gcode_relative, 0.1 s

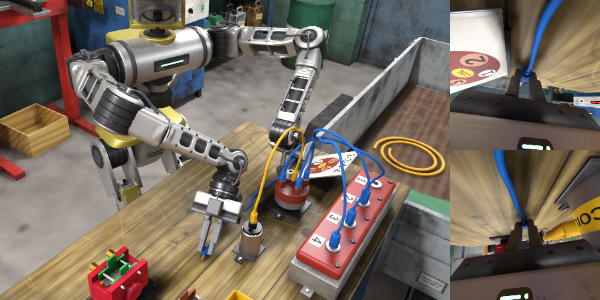R 528 -190 20, 34 -59 -73, 87 50 0, 13. L 397 266 20, -18 65 -73, -96 -27 0, 18. Base. Camera 1054 -646 767, -61 56 -56, 64 76 7

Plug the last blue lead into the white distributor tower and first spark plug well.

T1 G91 G1 X-0.2 Y0.6 Z11.1 A1.9 B-0.5 C-1.4 S0.0
T2 G91 G1 X0.1 Y-0.4 Z11.3 A-1.0 B-1.5 C1.2 S0.0
